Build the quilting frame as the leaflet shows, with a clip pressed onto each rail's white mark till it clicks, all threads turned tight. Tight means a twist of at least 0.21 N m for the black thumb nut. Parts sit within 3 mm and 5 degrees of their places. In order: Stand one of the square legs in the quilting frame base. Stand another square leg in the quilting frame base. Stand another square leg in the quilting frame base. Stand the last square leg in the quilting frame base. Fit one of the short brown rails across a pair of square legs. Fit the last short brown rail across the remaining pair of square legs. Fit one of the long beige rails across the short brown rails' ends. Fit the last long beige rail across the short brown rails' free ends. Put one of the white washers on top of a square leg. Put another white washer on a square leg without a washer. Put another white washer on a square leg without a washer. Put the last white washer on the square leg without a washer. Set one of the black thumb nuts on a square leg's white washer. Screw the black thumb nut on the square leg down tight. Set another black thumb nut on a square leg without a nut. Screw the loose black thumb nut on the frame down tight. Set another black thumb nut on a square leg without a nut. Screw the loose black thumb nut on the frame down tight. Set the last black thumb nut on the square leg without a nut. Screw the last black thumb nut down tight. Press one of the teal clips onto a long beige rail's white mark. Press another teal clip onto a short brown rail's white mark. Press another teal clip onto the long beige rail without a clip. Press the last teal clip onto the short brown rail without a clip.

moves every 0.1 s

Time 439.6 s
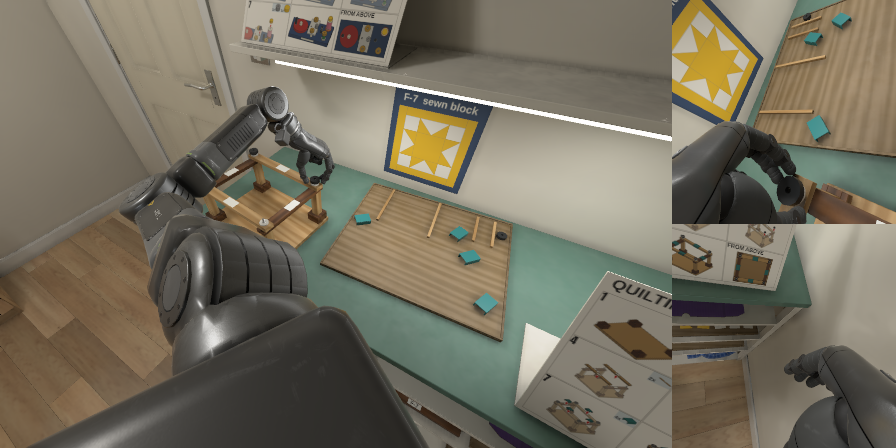C546 R607602178476597493592525529096t515488623i521606624m504606625r487607622l472604602e560559105 L487611402493600498406493467030t515476624i524430625m506431625r490457556l478458551e426579337 E562546

L502499500500445500500t500501500m500499500r500503503l501503503
L501500500500444500500r500502506l500501504
L501499500500444500500r500501504l500501503
L501499500500444500500l500501506e501498502
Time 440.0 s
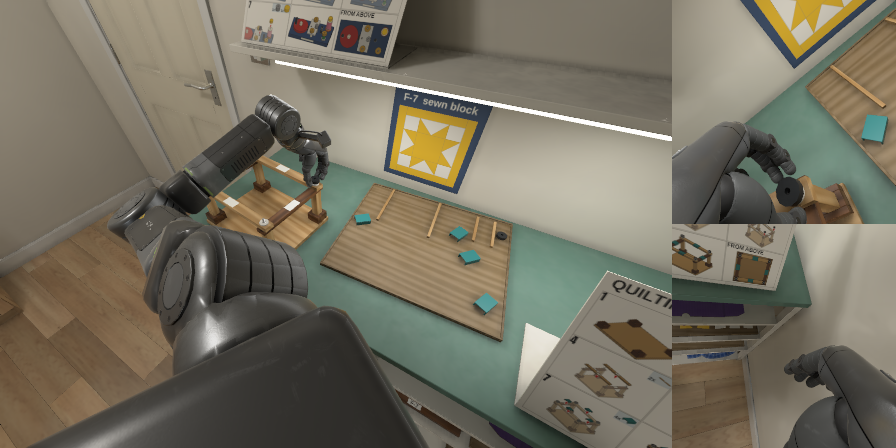C546 R607602178476597492592525529096t515488623i521606624m504606625r487607622l472604602e560559106 L486611402497600493456493410031t515476624i524430625m506430625r490460561l478460555e422583332 E562546

L501499500500444500500r500499504
L501500501500444500500
L501500501500444500500e517484525
L501500501500444501500r500500502
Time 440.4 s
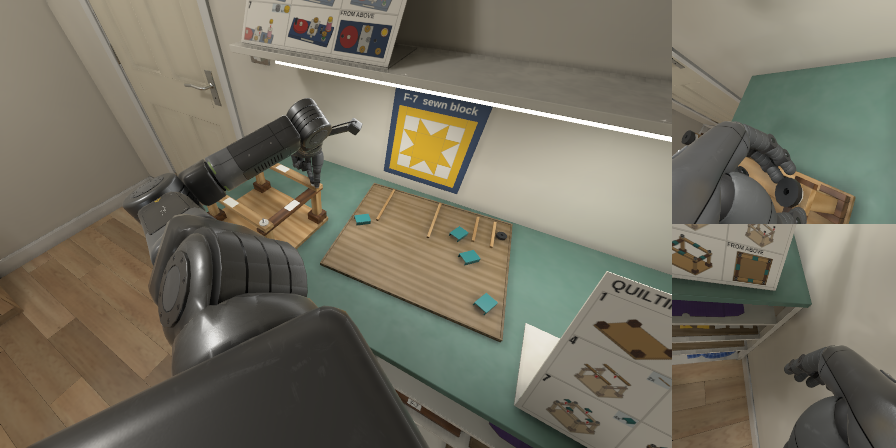C546 R607603178476597492592526529096t515488623i521606624m504606625r487607622l472604602e560559106 L487612402503600493522493403031t515477624i524430625m506430625r490459565l478461559e427579338 E562546

L500499500500448501500r500501501
L500498500500465501500
hold
hold
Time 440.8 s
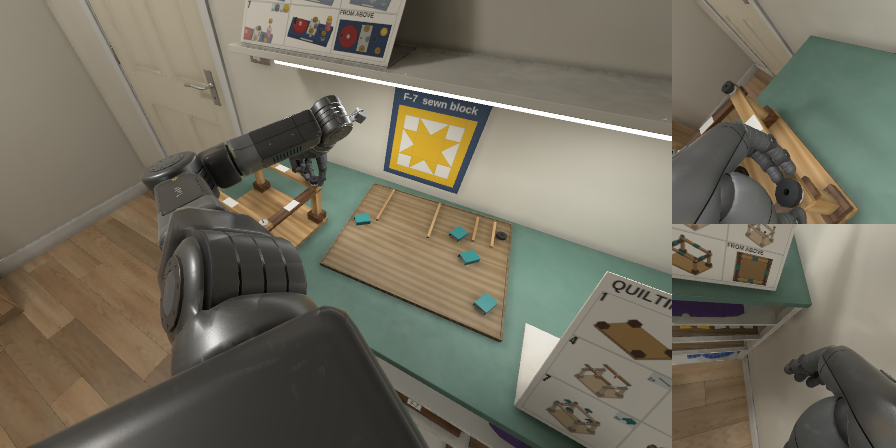C546 R607602178476597492592526529096t515488623i521606624m504606625r487607622l472604602e559559105 L486611402505600496566494425031t515477624i524430625m506430625r490460566l478461559e433573346 E562546

hold
hold
Lt500495500i500505500m501505500
L502500500500501500500
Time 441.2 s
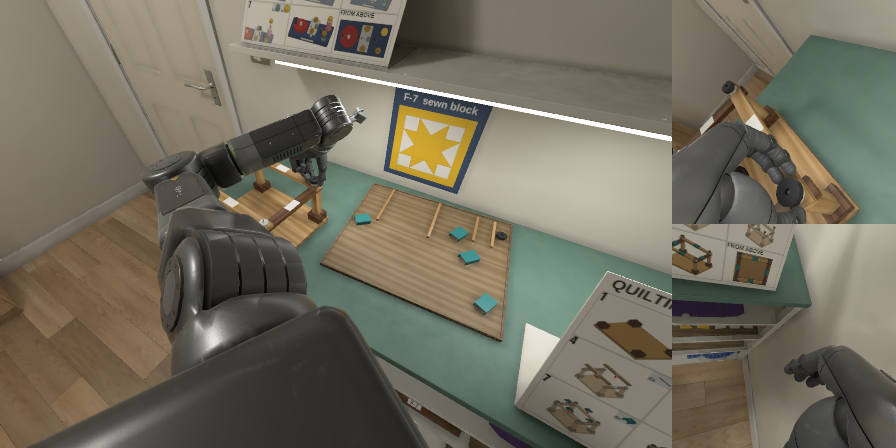C546 R607602178476597493592525529096t515488623i521606624m504606625r487607622l472604602e559559105 L486611402505600495566493425027t515474624i524432625m506432625r490460566l478461559e433573346 E562546

L502499500500503500500t500495500i500505500m500505500
L501499499500508500500t500496500i500505500
L501500499499525500500t500501500i500506500m499500500e486510486
L501500499499544500500t500497499i499502499m500502499
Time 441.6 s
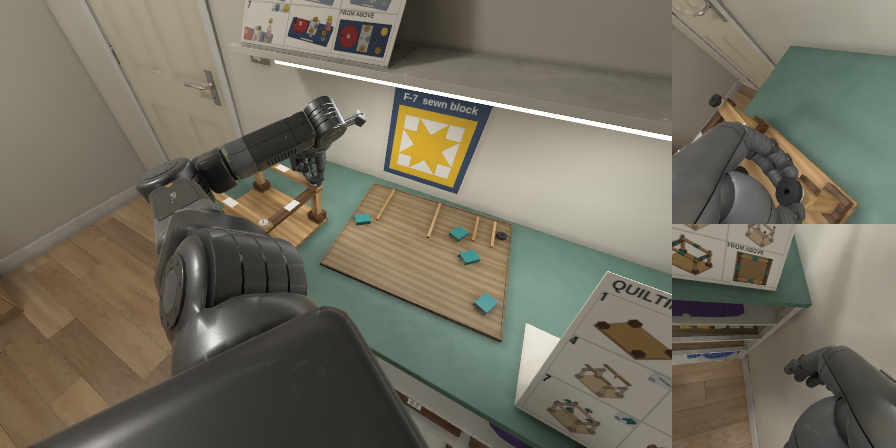C546 R607602178476597492592526529096t515488623i521606624m504606625r487607622l472604602e559559105 L486611401504600494547493412023t516473625i525436626m506434626r490460566l478461559e431575343 E562546

L501500499500555500500t500491497i499504498m500505498r500500498l501499499
L501499499501557500500t501484495i498506497m500507497r500500497l501499497e479518471
L501499500501556500500t500484496i499508498m500508498
L501499500500557500500t500486496r500500497
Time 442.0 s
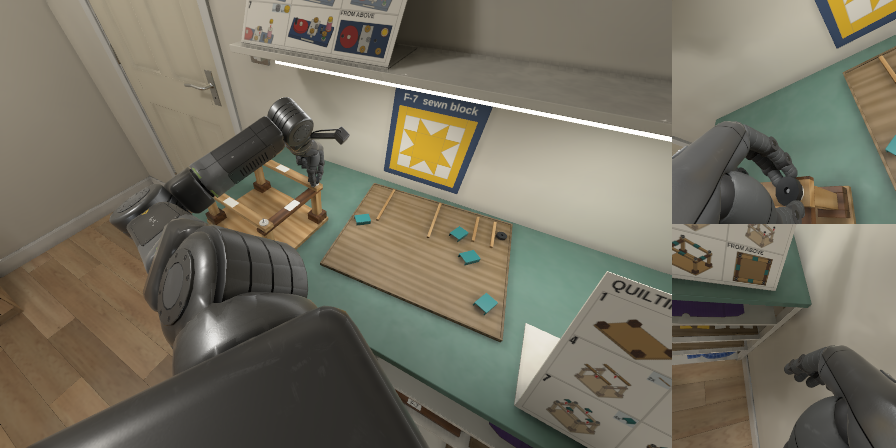C546 R607603178476597493592525529096t515488623i521606624m504606625r487607622l472604602e560559105 L486612401498600493471493405020t516470624i524435625m506435625r490460563l479460557e423582333 E562546

L501499500500556499500r500500497l500500498
L501499500500556499500i498509497m500507497l500500498
L501499500500556499500r500500497l500499498
L501499501500557499500
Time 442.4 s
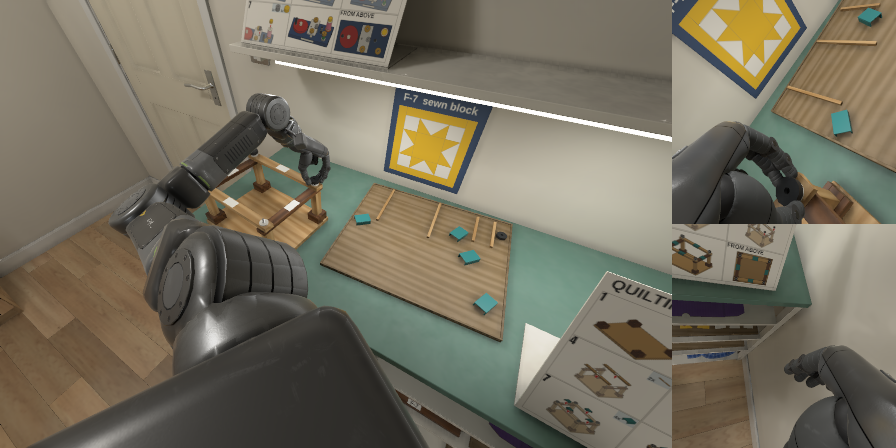C546 R607603178476597492592526529096t515488623i521606624m504606625r487607622l472604602e560559105 L486612401494600496412493452020t516471624i524436625m506435625r490460560l479460554e423582333 E562546

L502499501500557499500t499486496i499508498r500499497l500499498
L502499500500557500500e519476528
L501499500500557500500
L501499500499557500500r499499499l500499498
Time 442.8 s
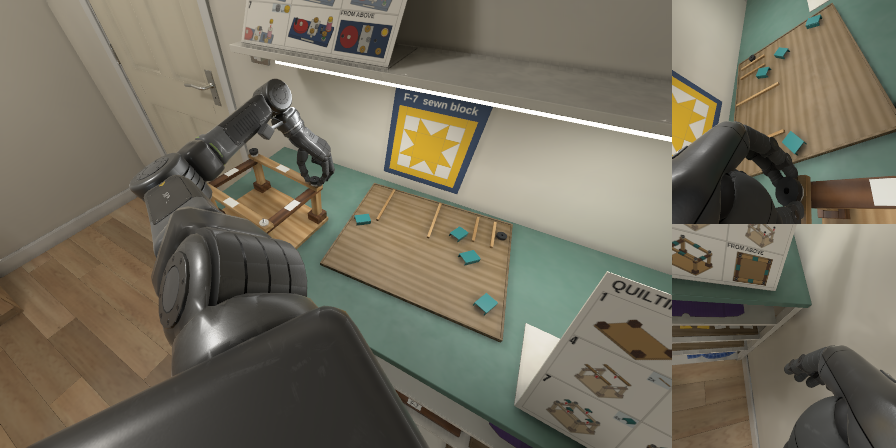C546 R607603178476597492592525529096t515488623i521606624m504606625r487607622l472604602e560559105 L486612402494600502405493529020t516471624i524436625m506435625r490459557l478459553e430573343 E562546

L501499500499557500500
L501498500500552500500
L501498501500534500500r500499499
L501498501500514500500
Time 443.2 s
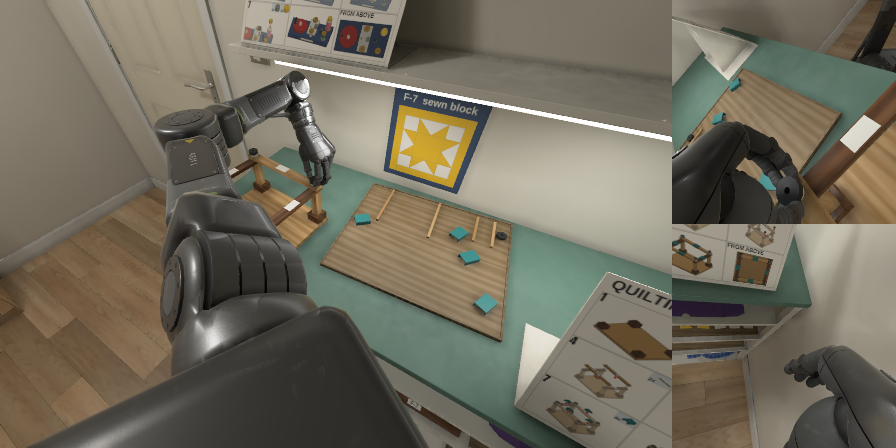C546 R607603178476597492592526529096t515488623i521606624m504606625r487607622l472604602e559559105 L486612402496600504437494577020t516471624i524436626m506435625r490458556l478458551e441558353 E562546

hold
hold
hold
L502499500t499493498i499504499m500504499
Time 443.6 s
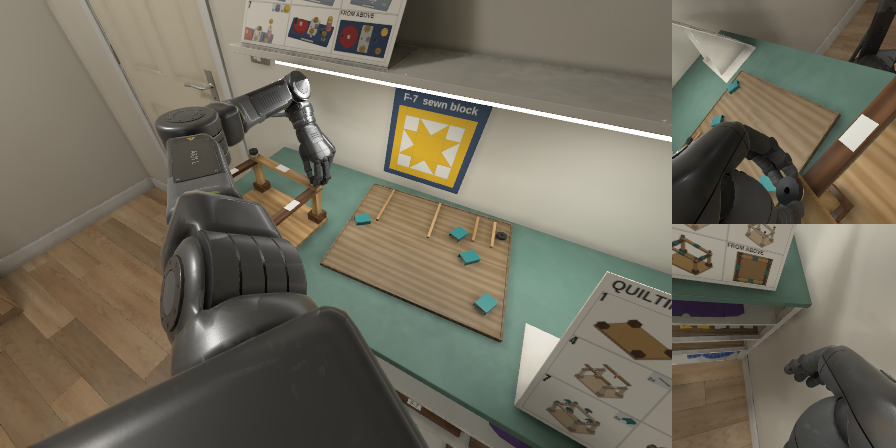C546 R607603178476597492592525529096t515488623i521606624m504606625r487607622l472604602e559559105 L486612402496600505437494578020t516471624i524436626m506435625r490457556l478458551e442557354 E562546

L502499500500495500500t500501500i500501500m500501500
L502499500498475498500i500499500m500499500e484523489
L501499500497454496500t500501500i500498500m500498500
L500500499498442495500t500501500i500497500m500497500e463550465
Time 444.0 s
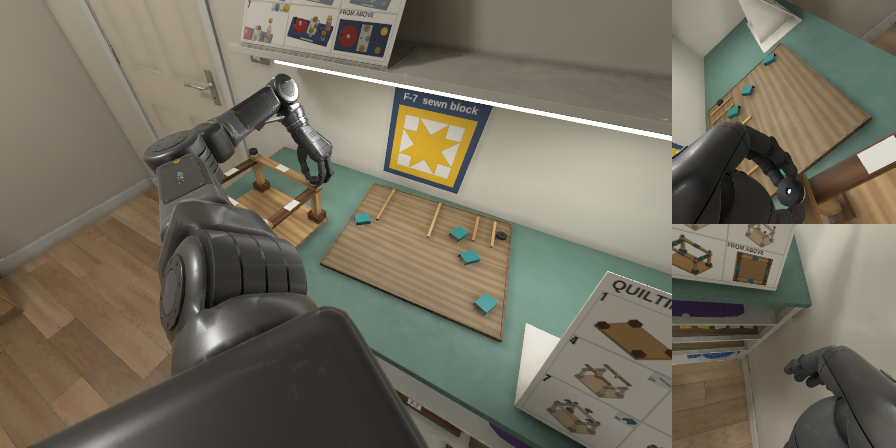C546 R607602178476597492592526529096t515488623i521606624m504606625r487607622l472604602e559559105 L486611402498600500411498545025t515473624i524434626m506434625r490457556l478458551e436566349 E562546

L500499499499440497500t501502500i500497500m500497500
L500499499500439499500t501503500i500497500m500497500
L502499499500440500500i500497500r500501502l500501501
L503499499501442500500t499502500r500503503l501502505
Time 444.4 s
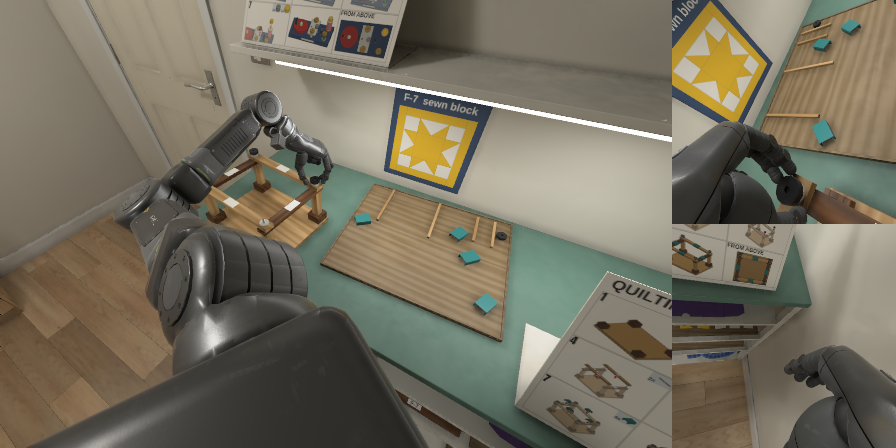C546 R607603178476597493592525529096t515488623i521606624m504606625r487607622l472604602e560559105 L486612402500600500407499464031t516476624i524430626m506430625r490458557l478459552e424581335 E562546

L502499499500444500500i499499500m500499500r500502506l500501503
L502499500500445499500r500501504l501501506
L502499500500445500500r500500503l500501504
L502500500500445500500r500500502
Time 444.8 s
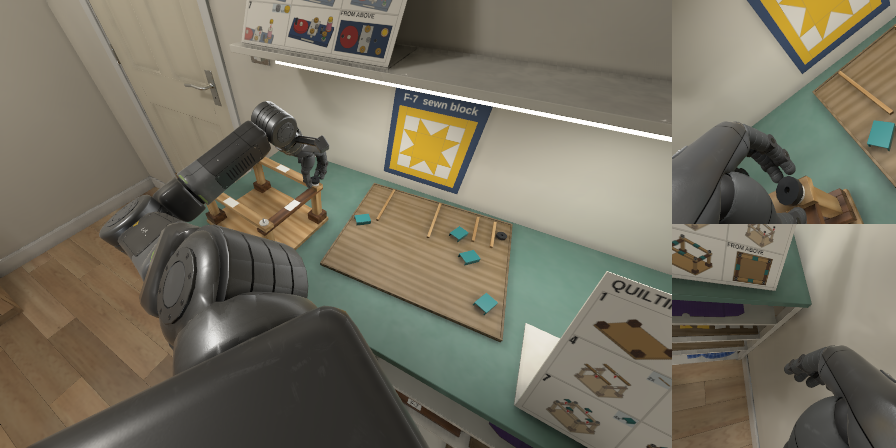C546 R607603178476597492592525529096t515488623i521606624m504606625r487607622l472604602e560559106 L486611401500600500458500409032t515477624i523429626m506430625r490460562l478460558e420584329 E562546

L502500500500443500500r500500502l500500502
L502500501500441500500r500500502l501500501
L502499501500440501500r500500502l501500501
L501499501500452501500r500500502
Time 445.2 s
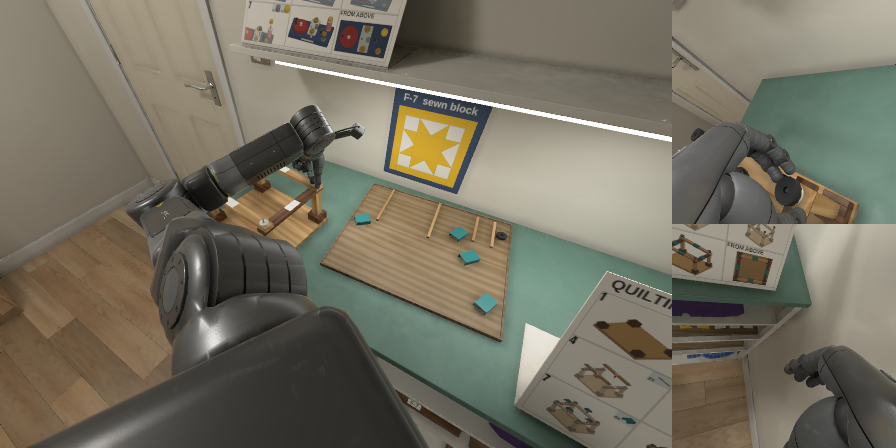C546 R607603178476597492592526529096t515488623i521606624m504606625r487607622l472604602e560559106 L487611402501600501536500407032t515477624i523429626m506430625r490460565l479461559e427582337 E562546

L500498501500474502500
hold
L499500500499499501500
L500500500
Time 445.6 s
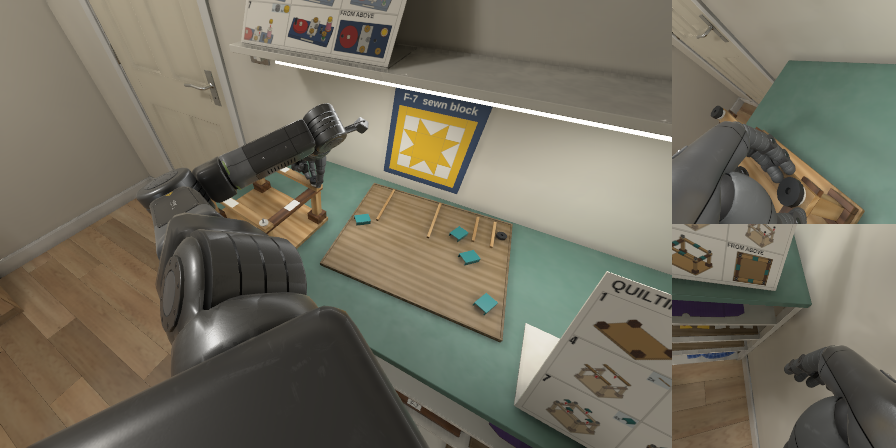C546 R607603178476597492592525529096t515488623i521606624m504606625r487607622l472604602e559559105 L486611402500600500548500412032t515477624i523429626m506430625r490460566l479461559e431579342 E562546

Lt500497500i500504500m500503500
Lt500495500i500506500m500505500
Li500506500m500505500
Lt500496500i500507500m500505500
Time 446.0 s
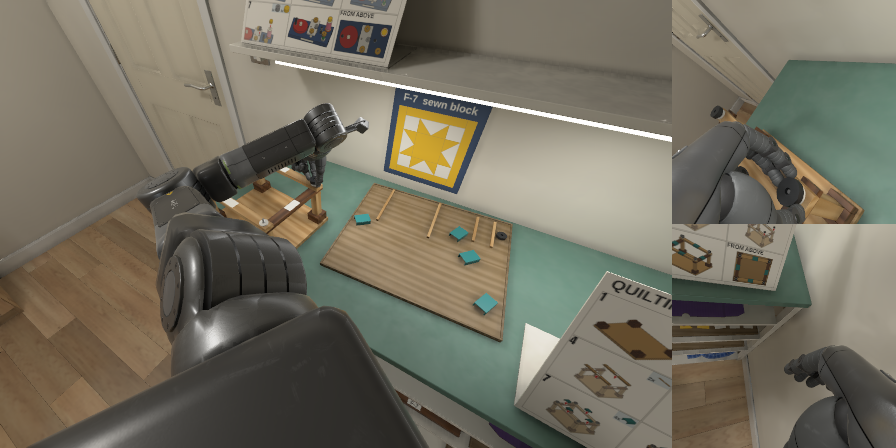C546 R607603178476597493592526529096t515488623i521606624m504606625r487607622l472604602e559559105 L486611402500600500548500412024t515473624i524434626m506434625r490460566l479461559e431579342 E562546

Lt500501500i500502500m500505500
Lt500494499i500505499m500503499
Lt502479494i498511496m500509496r500499498l500500498
Lt504466486i497518493m499514492r500500497
L502499499500503500500t504463483i497519492m499516492l501500497
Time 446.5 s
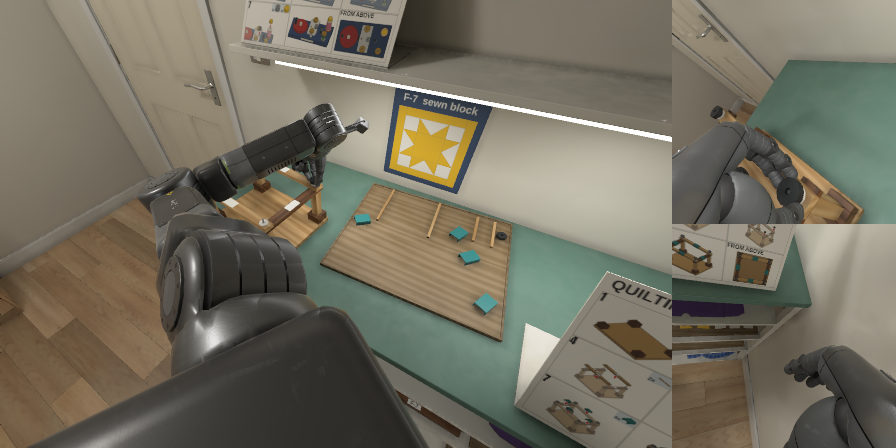C546 R607603178476597492592525529096t515488623i521606624m504606625r487607622l472604602e559559105 L486612402500600500548500412020t515472624i524437626m506437625r490460564l479461558e431579342 E562546

L501500499500521500500t505463483i497521492m499517492r500500497
L501500499500540500500t505464484r500500497l501499498e478515473
L499499500500551500500t504465484l500500498
L499500500500554500500r500500497l500500498
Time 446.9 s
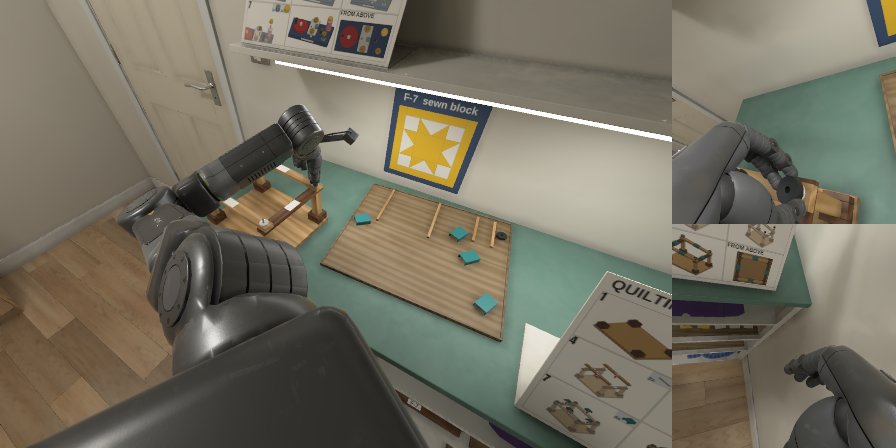C546 R607603178476597493592525529096t515488623i521606624m504606625r487607622l472604602e559559105 L486612401500600500505500400018t518469624i524436626m504437624r490460561l479460555e424583334 E562546

L500500501500554499500
L500499501500552499500t499466484r500499497l500499498
L500499501500545499500e494496496
L501499501501536500500
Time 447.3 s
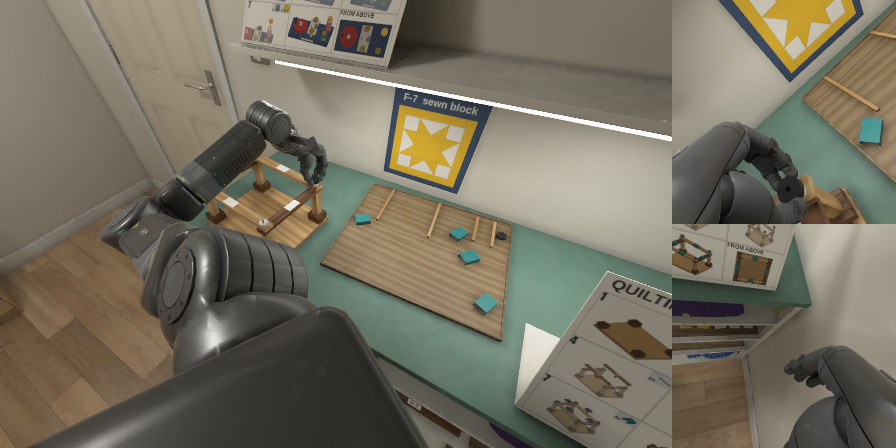C546 R607602178476597492592526529096t515488623i521606624m504606625r487607622l472604602e559559105 L486611402500600500434500425017t520469624i524436626m504439624r490459558l479459553e420584328 E562546

L501499501500529500500t497466484i497523491m501514493r499499499l500499498
L501499501500527500500
L501499501500524500500t495466484r500499499
L501499500500520500500
